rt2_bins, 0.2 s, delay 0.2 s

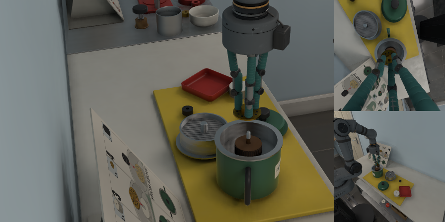R 443 13 198, 1 0 -100, -84 -55 -1, 22. Base. Camera 513 933 815, 8 -82 -56, -100 -6 -6

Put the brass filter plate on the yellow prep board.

0 135 92 119 128 128 128 231 128 128 128
